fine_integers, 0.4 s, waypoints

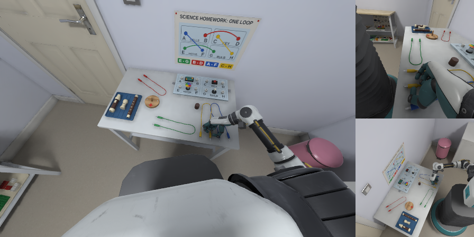R 302 -238 9, -40 34 -85, 64 77 0, 12, tips 17 28 106, 18 66 107, 6 44 74, -10 40 66, -21 39 60. Base. Head -9 57. Camera 101 -16 637, 46 -8 -88, -16 -99 1
30150,-23785,919,-8924,-24488,-2575,1203,1700,2794,10623,1760,6635,10749,622,4360,7436,-1006,4026,6608,-2143,3894,5976,0,0,0,-1611,9914

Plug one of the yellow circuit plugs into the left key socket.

30147,-23745,15,-8924,-24484,-2572,1174,1703,2787,10623,1759,6637,10743,619,4370,7438,-1013,4035,6537,-2109,3871,6027,0,-1,0,-1611,9914
